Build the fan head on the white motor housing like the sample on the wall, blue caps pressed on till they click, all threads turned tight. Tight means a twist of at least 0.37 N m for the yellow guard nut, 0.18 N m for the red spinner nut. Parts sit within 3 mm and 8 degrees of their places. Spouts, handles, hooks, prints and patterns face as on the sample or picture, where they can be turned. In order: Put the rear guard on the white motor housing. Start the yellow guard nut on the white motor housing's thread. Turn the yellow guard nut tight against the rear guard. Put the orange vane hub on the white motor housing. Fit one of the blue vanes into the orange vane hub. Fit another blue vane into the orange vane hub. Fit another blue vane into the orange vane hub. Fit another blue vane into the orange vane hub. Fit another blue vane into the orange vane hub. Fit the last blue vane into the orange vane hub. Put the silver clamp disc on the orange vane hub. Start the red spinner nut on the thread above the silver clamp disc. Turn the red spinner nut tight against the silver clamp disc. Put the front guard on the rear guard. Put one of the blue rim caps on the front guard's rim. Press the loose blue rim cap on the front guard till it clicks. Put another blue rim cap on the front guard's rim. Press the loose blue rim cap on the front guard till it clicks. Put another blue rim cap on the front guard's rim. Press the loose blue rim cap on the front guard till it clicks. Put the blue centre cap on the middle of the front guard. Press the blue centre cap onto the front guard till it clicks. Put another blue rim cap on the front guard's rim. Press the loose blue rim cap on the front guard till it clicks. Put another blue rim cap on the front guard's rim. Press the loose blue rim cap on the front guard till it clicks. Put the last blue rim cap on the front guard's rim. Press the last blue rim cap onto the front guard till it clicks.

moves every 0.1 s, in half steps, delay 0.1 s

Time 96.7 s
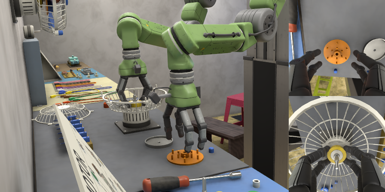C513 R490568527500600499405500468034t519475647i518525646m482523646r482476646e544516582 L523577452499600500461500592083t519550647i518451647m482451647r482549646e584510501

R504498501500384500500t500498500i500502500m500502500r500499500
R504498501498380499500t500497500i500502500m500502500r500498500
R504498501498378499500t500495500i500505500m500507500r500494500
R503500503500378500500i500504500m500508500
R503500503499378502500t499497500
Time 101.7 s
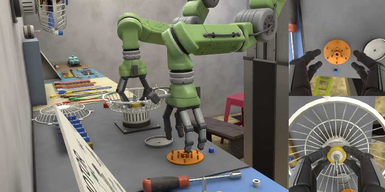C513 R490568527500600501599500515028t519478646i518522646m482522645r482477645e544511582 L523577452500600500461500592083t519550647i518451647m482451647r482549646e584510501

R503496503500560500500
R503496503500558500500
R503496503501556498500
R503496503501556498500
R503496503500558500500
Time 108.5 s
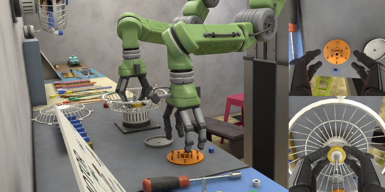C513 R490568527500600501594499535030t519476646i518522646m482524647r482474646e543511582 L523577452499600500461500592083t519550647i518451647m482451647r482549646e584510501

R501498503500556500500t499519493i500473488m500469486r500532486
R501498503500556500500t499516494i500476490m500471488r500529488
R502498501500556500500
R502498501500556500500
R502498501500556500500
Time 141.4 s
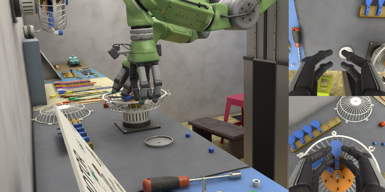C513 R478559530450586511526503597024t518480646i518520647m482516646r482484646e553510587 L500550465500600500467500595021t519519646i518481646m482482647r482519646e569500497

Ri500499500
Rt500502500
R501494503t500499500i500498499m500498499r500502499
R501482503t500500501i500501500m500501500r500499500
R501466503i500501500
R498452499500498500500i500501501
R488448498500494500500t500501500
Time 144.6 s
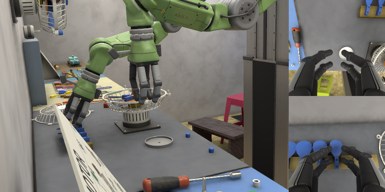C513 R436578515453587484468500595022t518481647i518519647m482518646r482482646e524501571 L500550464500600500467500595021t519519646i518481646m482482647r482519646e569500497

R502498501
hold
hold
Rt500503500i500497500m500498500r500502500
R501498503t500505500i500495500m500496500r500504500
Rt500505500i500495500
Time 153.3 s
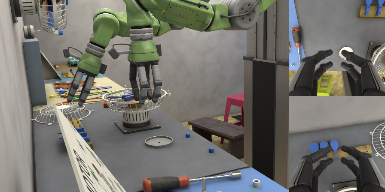C513 R443559505455588488476501597022t518481646i518519647m482518646r482481647e527499567 L500550464500600500467500595021t519519646i518481646m482482647r482519646e569500497

R491546496498490506500
R499524502
hold
hold
hold
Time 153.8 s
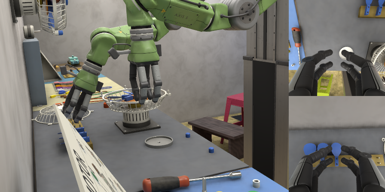C513 R440570503453587484467500595022t518481646i518519647m482518646r482481647e525499566 L500550464500600500467500595021t519519646i518481646m482482647r482519646e570500497

R502518501
R504538501500502500500
R504544501
R502534501
R501518503
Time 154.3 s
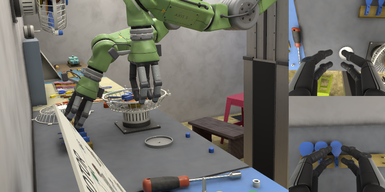C513 R440576503453587484468500595022t518481646i518519647m482518646r482481647e523498564 L500550464500600500467500595021t519519646i518481646m482482647r482519646e569500497

hold
hold
hold
hold
Rt500502500i500497500m500498500r500503500
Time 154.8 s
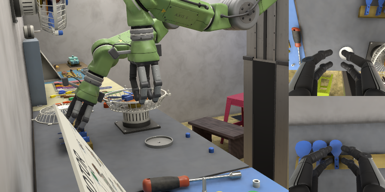C513 R440579503453587484468500595022t518481646i518519647m482518646r482481647e523498563 L500550465500600500467500595021t519519646i518481646m482482647r482519646e569500497

Rt500505500i500495500m500496500r500505500
Ri500495500
Rt500505500i500495500m500496500r500505500
Rt500505500i500495500m500496500r500505500
Rt500505500i500495500m500496500r500505500
Rt500505500i500495500m500496500r500501500
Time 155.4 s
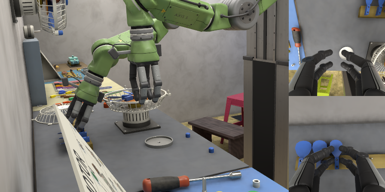C513 R440579503453587484468500595009t518487646i518512647m482514646r482486647e523498563 L500550464500600500467500595021t519519646i518481646m482482647r482519646e569500497

Rt500505500i500494500m500500501r500500499
Rt500505500i500494500m500501500
Rt500501500i500498499m500498499r500503499
Rt500507496i500488493m500486494r500515494
Rt500502498i500496497m500494498r500508498
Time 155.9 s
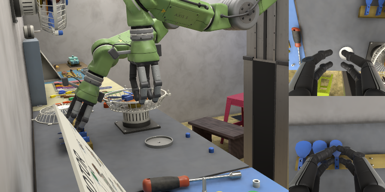C513 R440579503453587484468500595000t518493647i518507647m482513647r482486647e523498563 L500550464500600500467500595021t519519646i518481646m482482647r482519646e569500497

hold
Rr500506498
Rm500495498
R503496503 L499498502
R501486503 L486498497
R501472503 L471498491
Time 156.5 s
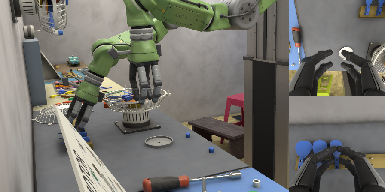C513 R440578503453587484468500595000t518493646i518506646m482512646r482487647e523498564 L500550464500600500467500595021t519519646i518481646m482482647r482519646e569500497

R501458503 L458498486
R505446504501504498500 L452500486
R514426508501516498500 L462498488
R527408514501532498500 L477498493
R543404523501550498500 L492498499
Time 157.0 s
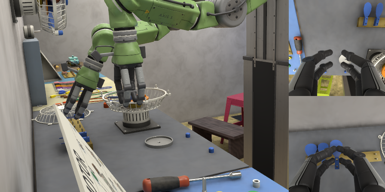C513 R442565504452587488475500597000t518493646i518506646m482512646r482488647e526499566 L490550461501600500467500595021t519519646i518481646m482482647r482519646e560497493

R553412529501562496500
R559434531500570496500
R559454531500572496500
R559474531500572494500
R554484531500570494500
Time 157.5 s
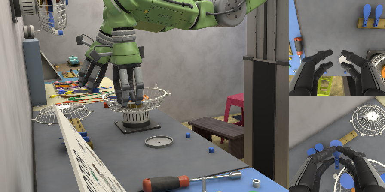C513 R455548512455588513529501596000t518493646i518506646m482512646r482488647e532498564 L489550461500600500467500595021t519519646i518481646m482482647r482519646e559497493

R555492529498572493500
R557494530498572495500
R557494530498570495500
R555496529496570494500
R554498527495570496500
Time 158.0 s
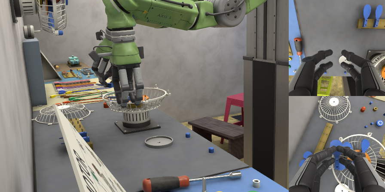C513 R469546519474591532579501561000t518493646i518506646m482512646r482488647e533494561 L489550460500600500467500595021t519519646i518481646m482482647r482519646e559497493

R552498526495570496500
R551498524495570496500
R548498520494572498500
R547498518494572498500
R545498517496570499500
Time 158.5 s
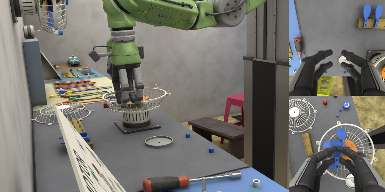C513 R483546525497593536600501505000t518493646i518506646m482512646r482488647e532493562 L489550460500600500467500595021t519519646i518481646m482482647r482519646e559497493

R541496516496570499500
R540498513498570499500
R537498510498570499500
R534498506498570499500
R530498505500570500500
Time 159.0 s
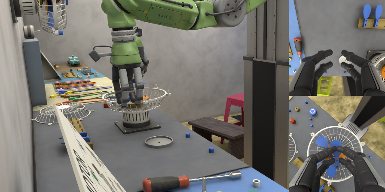C513 R493545527518594528584500446000t518493646i518506646m482512646r482488647e533490567 L489550461500600500467500595021t519519646i518481646m482482647r482519646e559497493

R529500502500570500500
R525500501501570498500
R522498500501570496500
R518500498502570494500
R514502497500568494500
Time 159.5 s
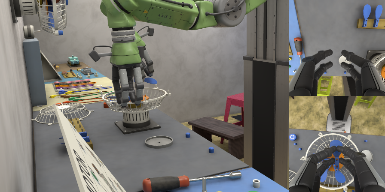C513 R500545526532594513537500407000t518493646i518506646m482512646r482488647e534490572 L489550461500600500467500595021t519519646i518481646m482482647r482519646e559497493

R510506497501566492500
R509512499500562489500
R507526498499550487500
R502538501499536487500 L502498501
R499540502499518485500
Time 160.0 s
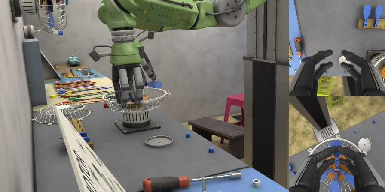C513 R502549524542590494486500401000t518493646i518506646m482512646r482488647e535499578 L489550461500600500467500595021t519519646i518481646m482482647r482519646e559497493

R497532501497506486500
R499518502
R501504503499500497500
R503498503
hold
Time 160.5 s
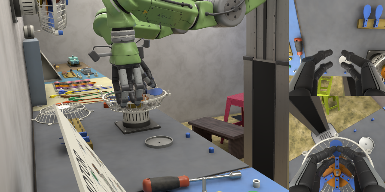C513 R502555524549587491481500402000t518493646i518506646m482512646r482488647e532503578 L489550460500600500467500595021t519519646i518481646m482482647r482519646e559497493

hold
R500500500501504498500
R499502497501506496500
R500506500
R500508500500502500500e498500499
